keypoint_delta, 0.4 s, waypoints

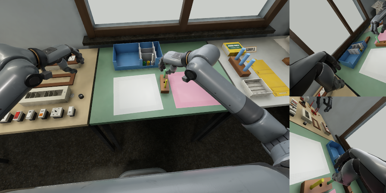R 101 459 472, -11 95 28, -75 -26 60, 13, tips 17 32 124, 25 62 125, 6 62 125, -13 40 66. L -285 380 418, 13 94 31, -36 33 -87, 30, tips 17 -23 124, 26 -70 125, 6 -70 124, -13 -41 67. Base. Camera 1363, 0 83 57, 100 0 0

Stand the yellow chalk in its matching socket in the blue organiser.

R509501474498500494501505485t500500500i500500500m500500500r500500500 L500500500498502497501499505t500500501i500500500m500500500r500500500 B500500500
